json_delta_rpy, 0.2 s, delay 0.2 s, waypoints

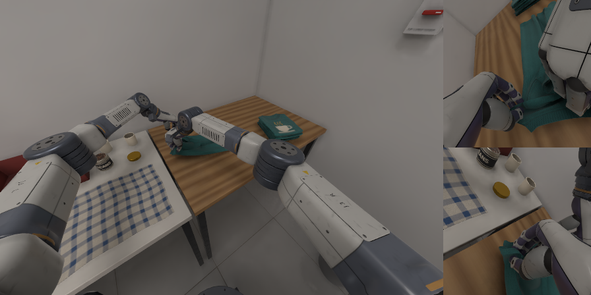R 610 263 62, 6 0 -100, 38 92 2, 1, tips 16 43 122, 21 59 125, 4 59 125, -13 55 121, -28 57 109. L 731 316 61, 2 -2 -100, -67 74 -3, 0, tips 16 -45 122, 22 -59 125, 4 -59 124, -12 -55 122, -28 -58 109. Base. Head 6 42. Camera 133 9 524, 74 8 -67, 10 -99 0

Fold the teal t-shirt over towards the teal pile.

{"right": {"position": {"x": 4.0, "y": -10.1, "z": 69.2}, "rotation": {"roll": -0.4, "pitch": 0.2, "yaw": -0.1}, "grip": 0.00, "thumb": {"thumb_x": 1.1, "thumb_y": 9.2, "thumb_z": -3.5}, "index": {"index_x": -0.2, "index_y": -6.7, "index_z": -2.3}, "middle": {"middle_x": 0.2, "middle_y": -3.4, "middle_z": -1.3}, "ring": {"ring_x": 0.1, "ring_y": -0.6, "ring_z": -0.3}, "little": {"little_x": 0.1, "little_y": 0.9, "little_z": 0.0}}, "left": {"position": {"x": 5.7, "y": -9.8, "z": 68.0}, "rotation": {"roll": 0.5, "pitch": 0.2, "yaw": 0.0}, "thumb": {"thumb_x": 1.0, "thumb_y": -8.1, "thumb_z": -3.2}, "index": {"index_x": -0.8, "index_y": 8.6, "index_z": -2.9}, "middle": {"middle_x": 0.1, "middle_y": 1.9, "middle_z": -0.8}, "ring": {"ring_x": 0.0, "ring_y": -0.7, "ring_z": 0.0}, "little": {"little_x": 0.1, "little_y": 0.0, "little_z": 0.0}}}
